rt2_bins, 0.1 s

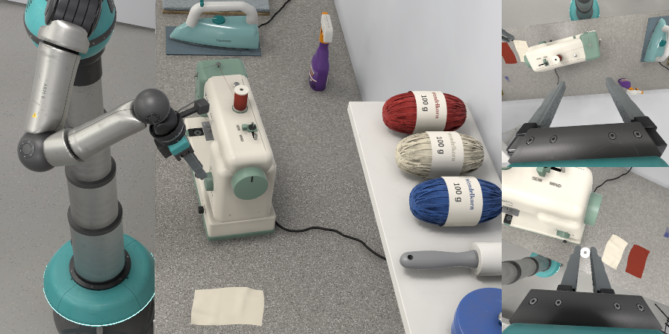R 276 -358 289, 43 13 -89, 30 -95 1, 18. L 400 -26 571, 0 0 -100, 0 100 0, 80. Camera 197 -1517 1472, 11 70 -71, 99 -8 8

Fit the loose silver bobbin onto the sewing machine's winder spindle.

0 136 139 140 128 128 123 255 128 128 128 128 128 128 0
